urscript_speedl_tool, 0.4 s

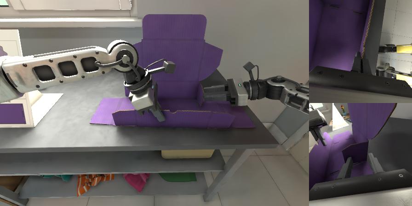R 203 306 420, -92 30 26, 27 0 96, 46. L 20 298 293, 44 90 0, -4 2 -100, 3. Base. Head -9 40. Camera 353, 0 64 77, 100 0 0

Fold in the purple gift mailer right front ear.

speedl(in_tool([-0.060, -0.163, -0.179, 0.40, -0.65, -0.18]), a=5) # right
rq_move(255) # right
speedl(in_tool([0.000, 0.000, 0.000, 0.00, 0.00, 0.00]), a=5) # left
rq_move(255) # left
set_base([0.000, 0.000, 0.000])
set_head([0.00, 0.00])
